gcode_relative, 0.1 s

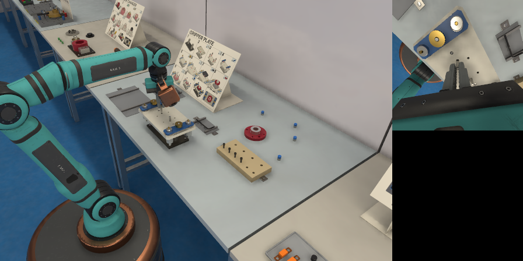R 394 112 981, 0 0 -100, 99 -15 0, 7. Base. Camera 110 -1021 1700, 29 75 -59, 93 -37 -1

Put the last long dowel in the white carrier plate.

G91 G1 X0.4 Y0.0 Z-2.4 A0.0 B0.0 C0.0 S6.6
